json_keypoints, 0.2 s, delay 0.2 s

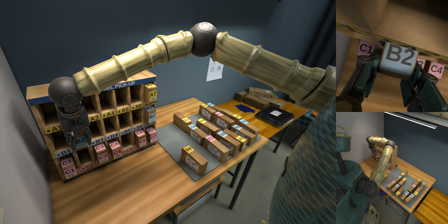R 820 249 222, 25 -8 -96, -28 -96 0, 42. Base. Camera 272 433 649, 51 -69 -51, -79 -61 4
{"arm": {"points": [789.6, 257.6, 337.4, 828.9, 278.3, 221.7, 811.2, 218.8, 221.7]}, "base": [0.0, 0.0, 0.000]}

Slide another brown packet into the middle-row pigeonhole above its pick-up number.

{"arm": {"points": [789.8, 257.5, 337.2, 831.3, 285.4, 221.5, 809.3, 211.6, 221.5]}}
